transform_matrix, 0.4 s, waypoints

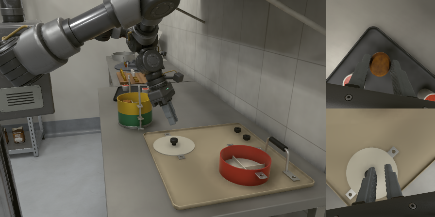R 496 -265 123, 30 -26 -92, -66 -75 -1, 16. L 746 456 69, 34 4 -94, 11 -99 0, 35. Base. Camera 133 -1055 484, 36 87 -35, 92 -38 0
right matrix: 0.688 -0.660 0.302 0.496 -0.607 -0.752 -0.258 -0.265 0.397 -0.006 -0.918 0.123; gripper: 0.016
left matrix: 0.932 0.114 0.345 0.746 0.106 -0.993 0.042 0.456 0.347 -0.003 -0.938 0.069; gripper: 0.035
base: 0.000 0.000 0.000

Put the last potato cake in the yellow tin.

right matrix: 0.688 -0.660 0.302 0.496 -0.607 -0.752 -0.257 -0.265 0.397 -0.007 -0.918 0.124
left matrix: 0.872 0.366 0.323 0.660 0.345 -0.930 0.124 0.329 0.346 0.003 -0.938 0.113; gripper: 0.034
